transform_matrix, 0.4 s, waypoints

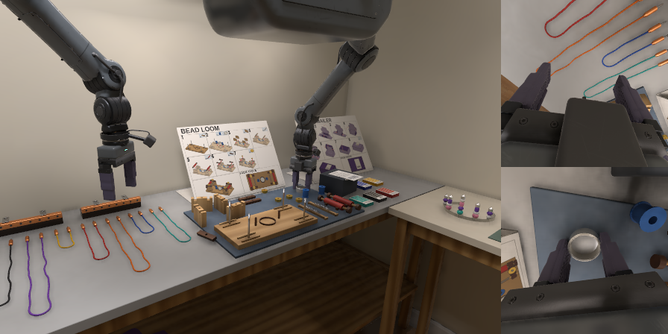R 405 -451 27, 0 0 -100, -94 -33 0, 44. L 390 239 160, 0 0 -100, 72 -70 0, 94. Base. Camera -459 417 457, 78 -56 -28, -57 -82 2
right matrix: 0.329 -0.944 0.001 0.405 -0.944 -0.329 0.004 -0.451 -0.003 -0.003 -1.000 0.027; gripper: 0.044
left matrix: 0.696 0.718 0.003 0.390 0.718 -0.696 -0.001 0.239 0.002 0.003 -1.000 0.160; gripper: 0.094
base: 0.000 0.000 0.000

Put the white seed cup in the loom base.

right matrix: 0.329 -0.944 0.002 0.404 -0.944 -0.329 0.004 -0.449 -0.003 -0.003 -1.000 0.046; gripper: 0.041
